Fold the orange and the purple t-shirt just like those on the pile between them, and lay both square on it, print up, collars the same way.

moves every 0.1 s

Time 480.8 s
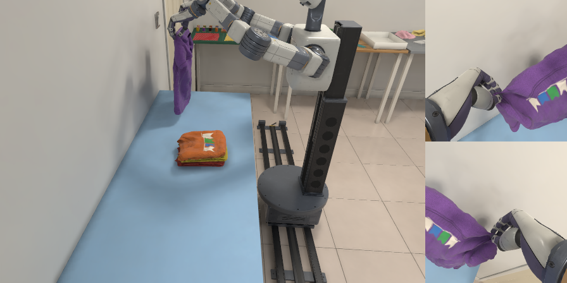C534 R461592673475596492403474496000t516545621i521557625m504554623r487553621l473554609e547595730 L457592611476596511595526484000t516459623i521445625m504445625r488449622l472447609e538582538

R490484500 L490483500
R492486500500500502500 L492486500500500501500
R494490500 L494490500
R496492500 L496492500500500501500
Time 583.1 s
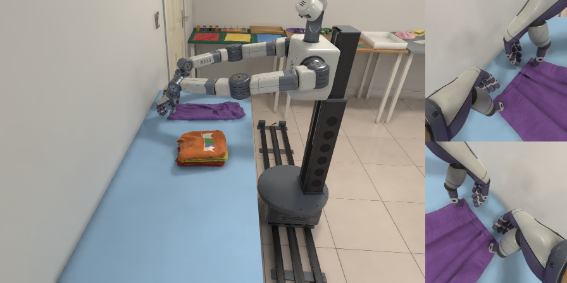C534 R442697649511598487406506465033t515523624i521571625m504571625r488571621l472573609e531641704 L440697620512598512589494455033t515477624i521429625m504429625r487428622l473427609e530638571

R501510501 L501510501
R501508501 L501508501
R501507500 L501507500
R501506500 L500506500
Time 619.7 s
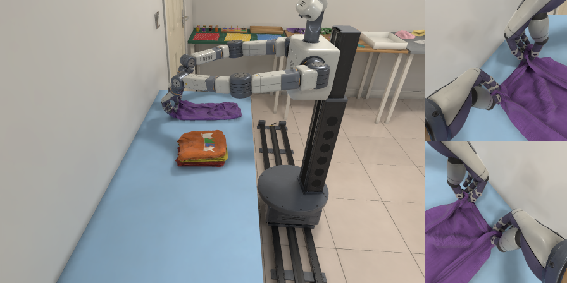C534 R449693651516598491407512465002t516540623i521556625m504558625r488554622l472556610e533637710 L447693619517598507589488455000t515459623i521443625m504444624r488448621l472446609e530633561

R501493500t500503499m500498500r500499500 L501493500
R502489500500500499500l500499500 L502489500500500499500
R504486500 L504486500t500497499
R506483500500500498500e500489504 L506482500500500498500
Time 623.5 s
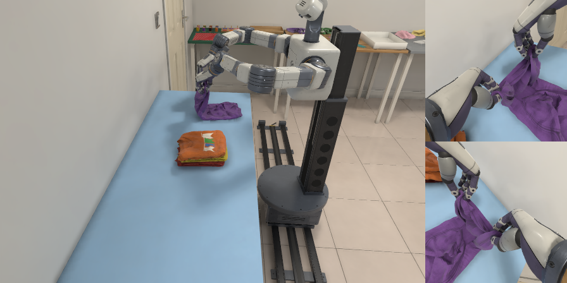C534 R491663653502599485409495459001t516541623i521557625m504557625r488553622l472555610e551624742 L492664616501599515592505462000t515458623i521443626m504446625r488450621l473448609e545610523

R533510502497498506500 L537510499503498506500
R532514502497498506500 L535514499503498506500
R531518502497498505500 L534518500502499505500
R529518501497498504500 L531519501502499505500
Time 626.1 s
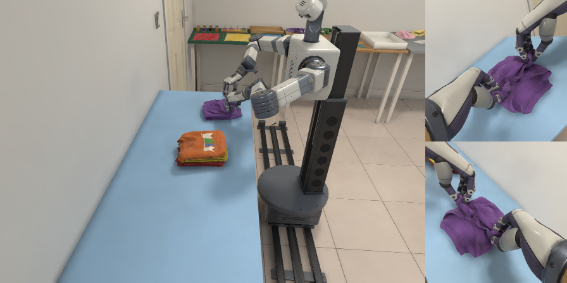C534 R524690654487596477413478457001t516541623i521557625m504557625r488553622l472555610e572641756 L526691617484596522591522466000t515458623i521443626m504446625r488450621l473448609e549634516

R507511500 L506511500500501500500
R505508500500501500500 L505509500
R504507500 L503507500
R502505500 L502505500
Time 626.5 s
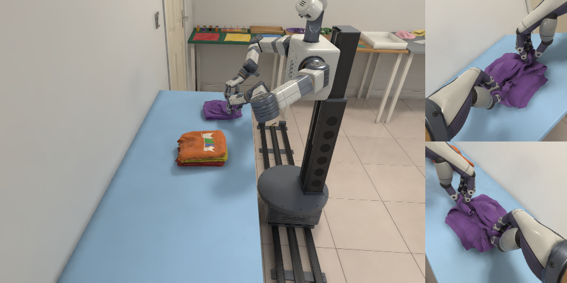C534 R526694653487596477412477457001t516541623i521557625m504557625r488553622l472555610e573644756 L528695617485596522591522465000t515458623i521443626m504446625r488450621l473448609e550637516

R501503500 L501503500
hold
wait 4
L500499500
hold
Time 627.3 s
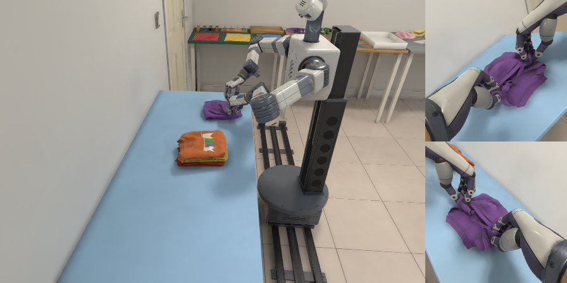C534 R526695653487596477412477457001t516541623i521557625m504557625r488553622l472555610e573644756 L528695617485596522591522465000t515458623i521443626m504446625r488450621l473448609e550638516

hold
hold
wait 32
R501501501502500497500t500502500 L501501500499500498500m500501500
R503502501503500495500t499497500i500501500m500502500r500504500l500504500 L502502500498500495500t501500500i500502499m500498500r500496501l499496500
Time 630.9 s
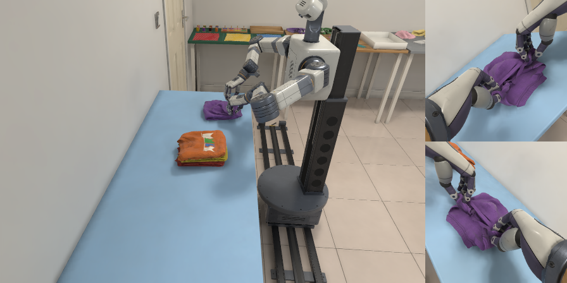C534 R527695654489597478412480457002t516541623i521557625m504557625r488553622l472555610e573644756 L528695617487597521591520465000t515458623i521443626m504445625r488450621l473448609e550638516

R503502501503500494500t499491501i500506501m500506500r500507499l499509500 L502502499498500493500t501507501i500497500m500494500r500490501l498491500
R503502502503500493500t499490501i500507501r500507499l500507500 L503501499498500493500t500509501i500496500m500493500r500493499l500489500
R503502502503500493500t500491501i500507500m500506500r500509500l501506500 L505501498497500493500t500513501i500491500m500491501r500490500l500491500
R504501502503500494500t500493501i500505500m500505501r500508501l501507500 L507501498497500493500t500507500i500495500m500496500r500493500l501493500e496490503
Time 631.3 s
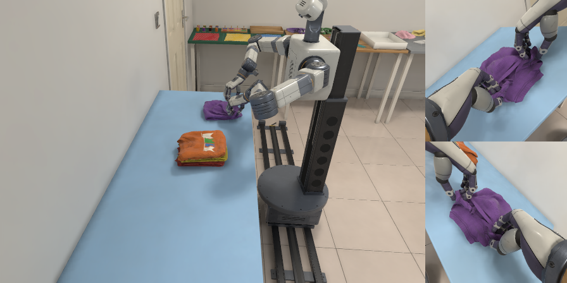C534 R529696655498598482410490457019t515530624i521564625m504564625r488563621l473564610e571642755 L530696616496598517593510464018t515469624i521437625m504437625r487439622l472436609e549635517

R506500503503500494500 L507500497498500494500t500506500i500495500m500495500r500492500l500493500
R507499504503500495500t500497500i500503500m500503500r500504500l500505500 L508500497498500495500t500504500i500496500m500496500r500494500l500494500
R508499504503500496500 L509499496498500495500
R509499504502500496500t500498500r500502500l500502500 L510499497498500495500
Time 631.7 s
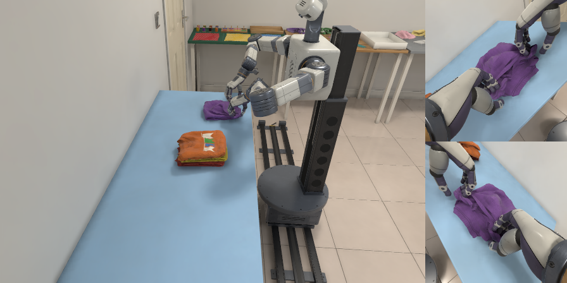C534 R532696656505599486410498456027t515526624i521568625m504568625r488568622l473570610e570641755 L534696615504599515593502464027t515474624i521432625m504432625r487432622l472430609e548632517

R509498504501500496500t500499500 L509498497
R508495504501500497500t500499500i500501500m500501500r500501500 L508496497499500498500t500501500i500499500m500499500r500499500l500499500
R506491503501500498500 L507491497499500497500
R505488502501500498500t500499500i500501500r500501500l500501500 L505487498t500501500m500499500r500499500
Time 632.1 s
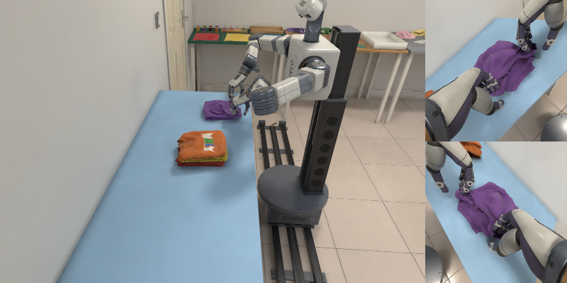C534 R535693658509599487410502456029t515525624i521569625m504569625r487569622l473571610e571639756 L538693614508599513593497464028t515475624i521431625m504431625r487431622l472429609e549630516

R502484501e498488501 L502483499
R500481500t500498500i500502500m500502500r500502500l500503500 L499481499t500501500i500499500m500499500r500499500l500499500
R496484497500501500500 L494484498
R492489494500502501500t500497500i500503500m500503500r500503500l500503500 L489489496500500501500t500502500i500499500m500499500r500499500l500498500e504488496
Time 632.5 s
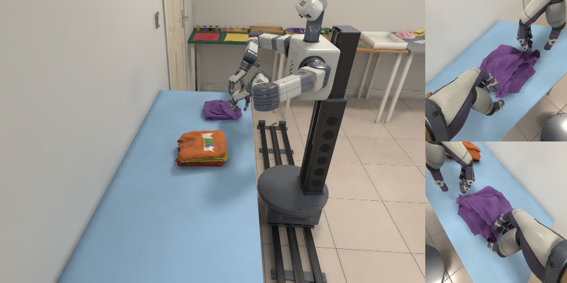C534 R535687657509599488410503457032t515524624i521570625m504571625r487571622l473573610e570635756 L536687613508599513593497464030t515476624i521430626m504430626r487430622l472428609e549625515

R488491491500503502500t500497500 L486492495i500499500m500499500r500499500
R487491490500503502500t500497500i500503500m500503500r500503500l500502500 L485492495500500501500i500499500m500499500r500499500
R489492491 L486492495500500502500
R491493493500502501500t500498500l500502500 L488493495i500499500m500499500r500499500
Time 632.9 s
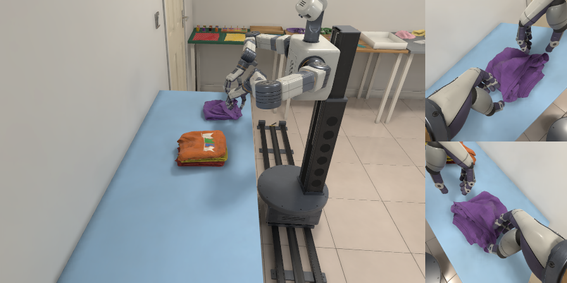C534 R530683653507599487408501460038t515521624i521574625m504574625r487574622l473576610e564635753 L530683611505599513593499464033t514477624i521429626m504429626r487429622l472427609e551622513

R494495495 L492495497500499501500
R495496497500501501500 L494496498
R497498498
hold
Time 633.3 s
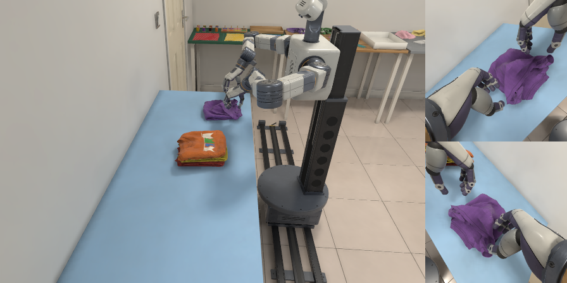C534 R528682652506599487408500462040t514520624i521574625m504574625r487575622l473577610e562634751 L528682610505599513594500465033t514477624i521429626m504429626r487428622l472427609e552621512

L500500500
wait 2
R501502501499501501500t501496500i500504500m500504500r500504500l500504500 L500502502501500501500t501504500i500497500m500496500r500497500l500496500
R501504501498501502500t501494500i500506500m500506500r500506500l500506500 L501504505502499502500t501506500i500495500m500495500r500495500l500494500
R501507502497500503500t500494500i500506500m500506500r500506500l500506499 L502507508503497504500t500507500i500494500m500494500r500494500l500493500
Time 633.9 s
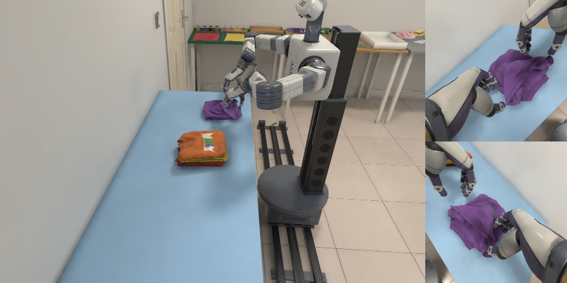C534 R528683652503599486407498462048t515515624i521578625m504579625r487579622l473581610e563635751 L528683611503599515594502466041t515481624i521425626m504425626r487424622l472422609e552622513

R501509502496500504500t500495500i500505500m500505500r500505500l500504499 L502510509504497504500
R501510502496500504500t500494500i500506500m500505500r500505500l500505500 L502511509504497504500t500506500i500494500m500494500r500494500l501496500
R501510501496500503500m500504500r500505500 L502511509503497504500l501496500
R500510501496500503500t500494500i500506500m500506500r500506500l501503500 L503511508503497504500t500507500i500494500m500494500r500493500l501496500e494514507
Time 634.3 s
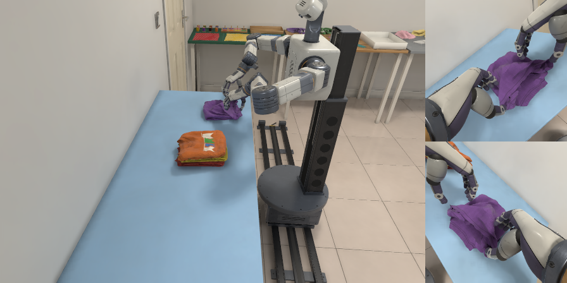C534 R528687653499598480408491463061t515509624i521585625m504585625r487585622l472587609e567638754 L529687615496598520595510470054t515488624i521418626m504418626r487418622l473416609e549629515

R500511502497500503500l500504499 L502511507503498504500r500496500l500496500e495511508
R501511501498500503500t500494500i500506500m500506500r500506500l500506498 L502512505502499503500t500507500i500494500m500494500r500494500l500497500e497511505
R501511500t500495500l500503499 L502512504501499503500l500495499
R501512500499500502500t500495500i500504500m500504500r500504500l500503499 L501512503t500505500i500495500m500495500r500495500l500494499
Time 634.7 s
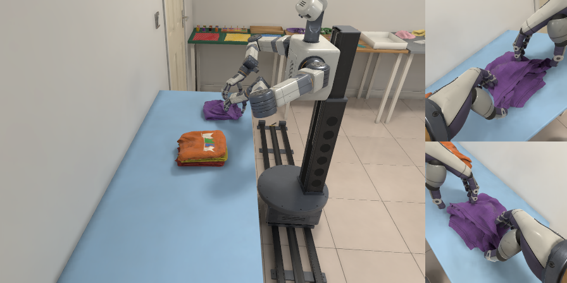C534 R528691653495597478408487463074t515503624i522591625m504591625r487592622l473592608e570641755 L530692618491597522595515473068t515495624i521412626m504412626r487411622l473410609e548634518

R501513500499500502500 L501511503501500502500
R501513500499500502500 L501512502
R501513500l500501500 L502512502501500502500
R501512499500500501500 L501512501
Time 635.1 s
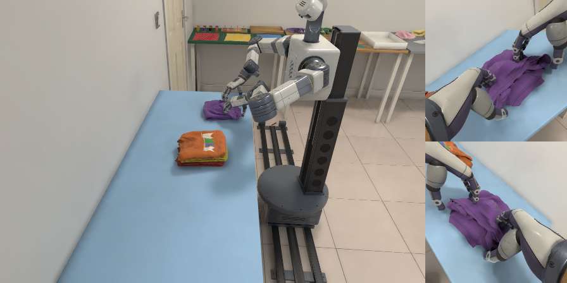C534 R529697653493597477408484463078t515500624i522593625m504593625r487593622l472595607e572644755 L530697619489597523595517473072t515497624i521410626m504410626r487409622l472407608e548639519

R500510499 L501510501
R500508499 L500507500
R500505499 L500505500
R500503500
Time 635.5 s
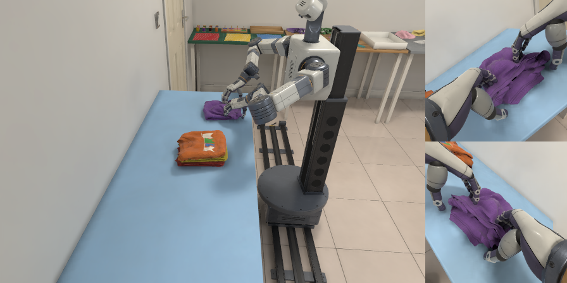C534 R529700653492597477409484463078t515500624i522593625m504593625r487593622l472594607e572647755 L530700619489597523595517473072t515497624i521410626m504410626r487409622l473407608e548641519

R500501500
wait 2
R501500500t500504500i499498500m500499500r500494500l500495502 L501500501t500497500r500505500l500505501
R502500499499500501500t500509501i499495501m500498500 L502500501500500501500t500492500i500503500m500502499
R502501499t500503500i500498500m500499500r500494500e500499500 L502500501t500497500i500501500m500501500l500504501
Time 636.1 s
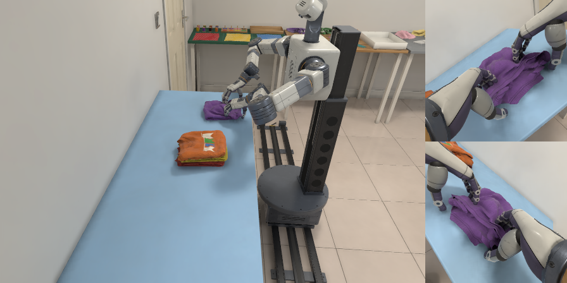C534 R529700652492597476409483463072t515504625i521591625m504592625r487589622l472590609e572647755 L530700619488597523595518473069t515494624i521410626m504410625r487413622l473411609e548642519

R502501499t500507500i500495500m500497500r500496500l500497500 L502500501500500501500t500493500i500504500m500503500r500503500l500502500
R502500499500500501500t500500499i500501500m500499500r500498500l500499500 L502500501t500499500i500499500m500501500l500502500
R503500499t500508500i500496500m500496500r500498500l500498500 L502501501500500501500t500494500i500503500m500502500r500502500
R503500499499500501500t501514499i500492500m500494500r500497500l500498500 L502500501t500501500i500503500m500504500r500500499l500499500
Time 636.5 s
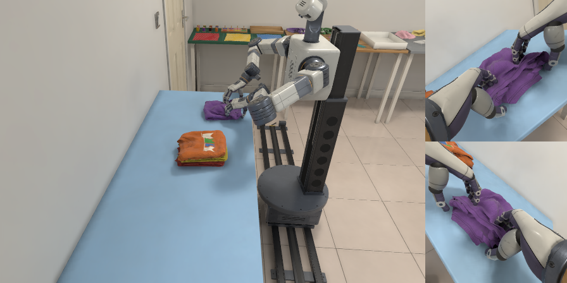C534 R530700652491597476409482463065t515509624i521588626m504590625r487586622l472587609e572647755 L531700619487596524594519473062t515489624i521412626m504412625r487415622l473414609e548643520

R503500499499500501500t501517499i500490500m500493500r500496500l500497500 L502500501500500501500t500496500i500502500m500501500r500502500l500501500
Ri500492500m500493500r500494500l500495500 Lt500503500i500501500m500503500r500499500l500499500
Rt500505499i500494499m500493499r500492500l500492500
Rt499500500i500495499m500493499r500491500l500492500
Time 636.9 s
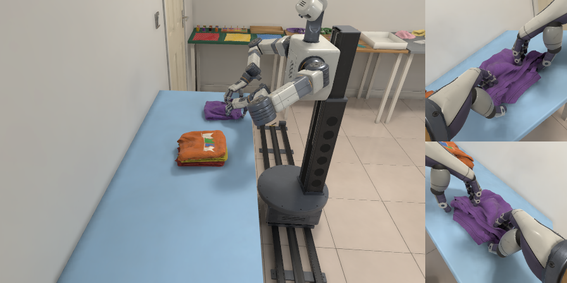C534 R531700652490596475409481463039t516525623i521577625m504581625r487579622l473581610e572647755 L532700620486596524594520473060t515490624i521415626m504415625r487415622l472413609e548643520

Rm500495500r500492500l500493500
Rt500498501
Rt500498501r500496500l500497500
Rm500498500l500498500
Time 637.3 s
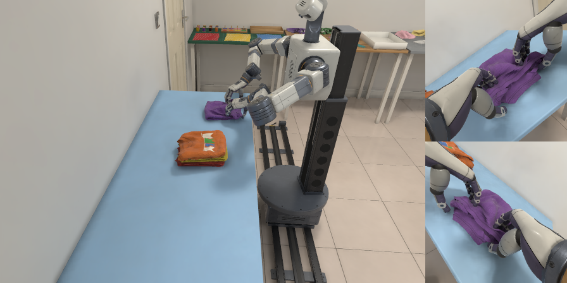C534 R531700652490596475409481463037t515523624i521574625m504576625r487572622l472574609e572647755 L532700620486596524594520473061t515491624i521415626m504415625r487415622l472412609e548643520

Rr500498500l500498500
Rr500498500
Ri500499501l500499500
Rl500499500
Rm500499500
Ri500499500r500499500l500499500
Rm500498500l500499500 L501500500
R501500500500500501500r500498500 L502500500
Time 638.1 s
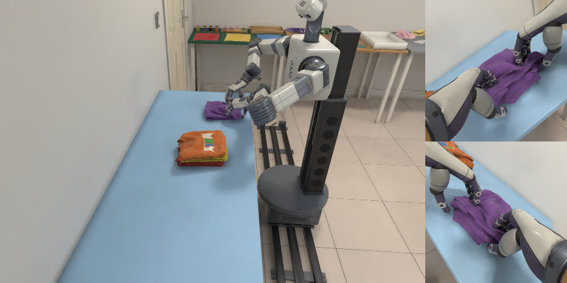C534 R531700652490596475409481463036t515522624i521573626m504573625r487569622l472570610e572647755 L532700619486596524594520473061t515491624i521415626m504415625r487415622l472412609e548643520

R502501500l500499500 L503501500
R504501500499500502500i500499500 L504501500
R504502500499500503500 L505501501e498499501
R504502501498500504500 L505501501
